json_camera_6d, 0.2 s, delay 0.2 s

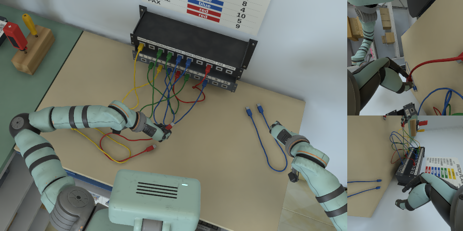R 337 45 1066, 41 -15 90, -76 -59 25, 14, tips 13 21 104, 13 58 105, 5 36 62. L -24 47 1168, 48 -15 86, -70 -66 28, 4, tips 13 -27 104, 14 -49 105, 5 -37 56. Base. Camera 1219, 3 -42 -91
{"right": {"position": [0.337, 0.045, 1.066], "rotation": [-0.498, 0.792, 0.354, -0.765, -0.593, 0.251], "gripper": 0.014, "thumb": [0.013, 0.021, 0.104], "index": [0.013, 0.058, 0.105], "middle": [0.005, 0.036, 0.062]}, "left": {"position": [-0.024, 0.047, 1.168], "rotation": [-0.527, 0.737, 0.423, -0.699, -0.659, 0.277], "gripper": 0.004, "thumb": [0.013, -0.027, 0.104], "index": [0.014, -0.049, 0.105], "middle": [0.005, -0.037, 0.056]}, "base": [0.000, 0.000, 0.000]}

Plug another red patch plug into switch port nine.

{"right": {"position": [0.338, 0.046, 1.066], "rotation": [-0.498, 0.791, 0.354, -0.765, -0.593, 0.249], "gripper": 0.014, "thumb": [0.012, 0.021, 0.104], "index": [0.013, 0.058, 0.105], "middle": [0.005, 0.036, 0.062]}, "left": {"position": [0.070, -0.009, 1.185], "rotation": [-0.301, 0.885, 0.355, -0.919, -0.369, 0.139], "gripper": 0.000, "thumb": [0.014, -0.038, 0.100], "index": [0.015, -0.039, 0.102], "middle": [0.005, -0.037, 0.054]}, "base": [0.000, 0.000, 0.000]}
